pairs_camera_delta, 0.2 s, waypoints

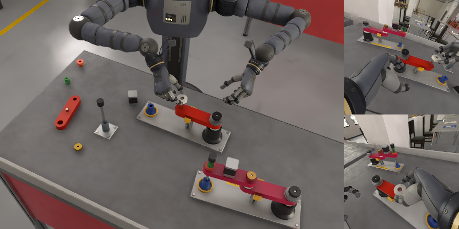R 34 -64 1239, 66 57 49, -17 75 -64, 23, tips 15 20 124, 14 71 126, 6 44 67, -10 41 59, -21 40 53. L 211 -84 1304, -80 44 42, -9 -77 64, 56, tips 15 -11 124, 24 -82 126, 6 -82 125, -10 -40 66, -22 -40 59. Base. Camera 1077, 5 -64 -77

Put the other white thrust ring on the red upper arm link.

R: position x=+0 y=+8 z=+10 grip=-15 thumb thumb_x=+0 thumb_y=+6 thumb_z=-1 index index_x=+1 index_y=-6 index_z=-1 middle middle_x=+0 middle_y=+0 middle_z=+0 ring ring_x=+0 ring_y=+1 ring_z=-1 little little_x=+0 little_y=+0 little_z=+0 | L: position x=+0 y=+0 z=+0 grip=-1 thumb thumb_x=+0 thumb_y=+0 thumb_z=+0 index index_x=+0 index_y=+1 index_z=+0 middle middle_x=+0 middle_y=+0 middle_z=+0 ring ring_x=+0 ring_y=+0 ring_z=-1 little little_x=+0 little_y=+0 little_z=+0
